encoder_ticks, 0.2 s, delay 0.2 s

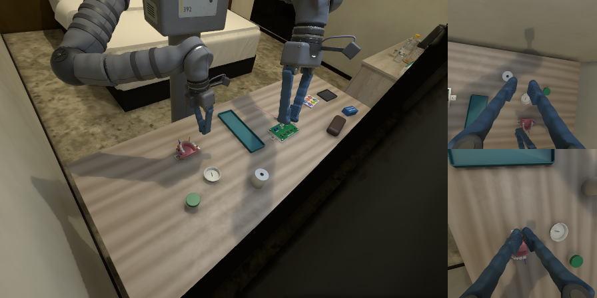R joints 48 47 -52 118 101 -116 4, 487 -200 103, 17 12 -98, 98 3 17, 1. L joints 100 -7 -90 44 -117 88 28, 712 -123 307, 35 -20 -91, -1 -98 21, 22. Camera 896 -529 609, -45 49 -75, 60 79 16
2590,2580,1453,3388,3199,727,2093,1,3183,1968,1020,2550,715,3047,2371,22

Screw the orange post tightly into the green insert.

2753,2464,1208,3329,3312,466,2150,0,3183,1969,1021,2553,715,3046,2373,22
